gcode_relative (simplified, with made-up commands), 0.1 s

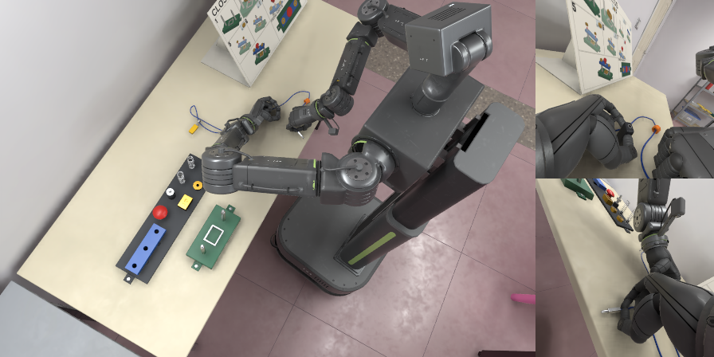R 316 11 0, 0 -1 -100, 80 60 -1, 0, tips 12 34 90, 16 43 92, 6 38 53, -9 36 47, -19 35 43. L 399 0 28, -59 -70 -40, -78 63 5, 7, tips 14 -25 91, 15 -51 92, 5 -38 52, -9 -36 47, -18 -35 43. Base. Camera 80 643 1292, 15 -32 -94, -79 -60 8

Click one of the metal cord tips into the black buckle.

T1 G91 G1 X0.0 Y0.0 Z0.0 A0.0 B0.0 C0.0 S0.4
T2 G91 G1 X0.0 Y-0.5 Z0.2 A0.0 B0.0 C0.0 S0.0
T2 M100 (thumb) 0.2 -1.9 -0.8
T2 M100 (index) 0.4 1.9 -1.1
